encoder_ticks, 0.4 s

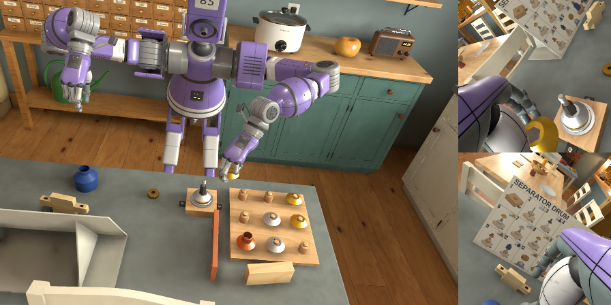R joints 151 78 -83 116 -94 92 -137, 458 -329 306, 0 0 -100, 100 -9 0, 23, tips 15 21 124, 16 73 125, 6 44 74, -10 40 66. L joints -33 129 65 112 89 -46 25, 531 120 154, -1 0 -100, -78 62 1, 54, tips 15 -11 125, 24 -80 126, 6 -79 126, -10 -40 63. Torso joints 363. Base. Camera 1346 -18 888, -77 12 -62, 3 99 14
3764,2931,1099,3373,977,3099,485,23,15,21,124,16,73,125,6,44,74,-10,40,66,1677,3517,2789,3322,3064,1524,2331,54,15,-11,125,24,-80,126,6,-79,126,-10,-40,63,363,0,0,2048

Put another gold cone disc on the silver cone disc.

3765,2930,1100,3373,978,3100,486,23,15,21,124,16,72,125,6,44,74,-10,40,66,1674,3672,2796,3302,2941,1498,2626,39,15,-13,125,24,-79,126,6,-77,125,-10,-40,63,362,0,0,2048
